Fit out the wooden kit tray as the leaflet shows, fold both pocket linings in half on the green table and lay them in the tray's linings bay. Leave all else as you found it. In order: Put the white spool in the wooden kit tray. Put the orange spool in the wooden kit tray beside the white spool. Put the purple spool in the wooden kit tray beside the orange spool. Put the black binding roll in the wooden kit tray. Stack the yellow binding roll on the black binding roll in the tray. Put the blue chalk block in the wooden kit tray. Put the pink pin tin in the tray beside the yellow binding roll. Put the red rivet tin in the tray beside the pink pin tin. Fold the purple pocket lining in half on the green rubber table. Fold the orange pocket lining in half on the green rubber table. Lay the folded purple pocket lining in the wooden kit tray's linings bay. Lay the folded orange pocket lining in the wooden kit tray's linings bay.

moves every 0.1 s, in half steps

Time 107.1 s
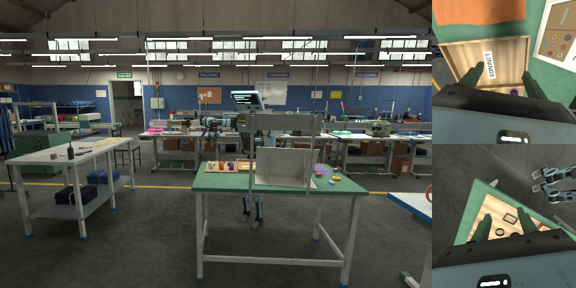C512 R493619775500600501576499565055e464566845 L592619707500600500467500406083e668570705

B483510558
B487508547
B491506534
B495504520
hold
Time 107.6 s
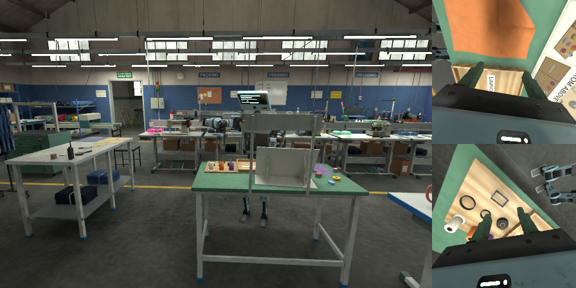C512 R510619761500600501565500576055e471566825 L618619710500600500482500402083e695570720

hold
hold
hold
hold
L513500493
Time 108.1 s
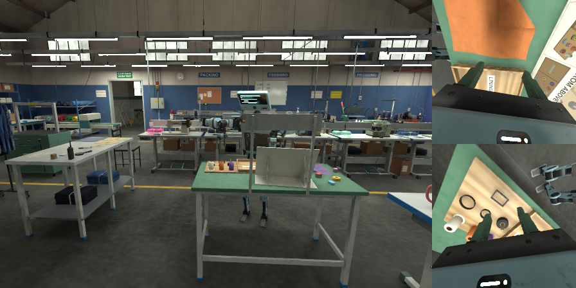C512 R510619761500600501564500576055e471566826 L619619710500600500482500402083e694570720

L525500485500502497500
L547500471498502496500
L568500457497504494500
L585500449498504493500
L593500443498504490500
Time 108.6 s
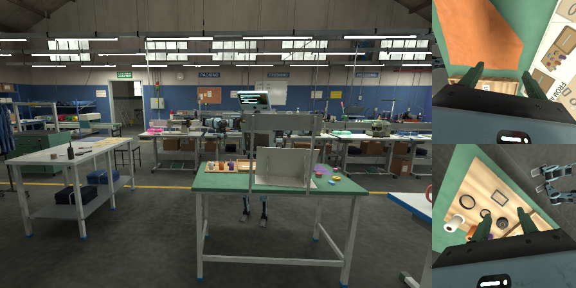C512 R510619761500600501564500576055e471566826 L631619703503600499480500402083e704571724

L595500441497506492500e547496529
L595500444497506492500e545496529
L596500443497504492500e535496525
L595500444498504490500
L595498441496506490500
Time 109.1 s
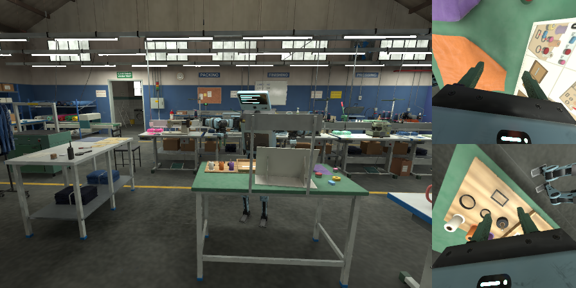C512 R510618761500600500564500576055e471566826 L659618686511599497475500403083e715570731

L595502441497506489500
L595500444498504490500
L595500444497504492500
L598498444496506490500
L596498445497506489500
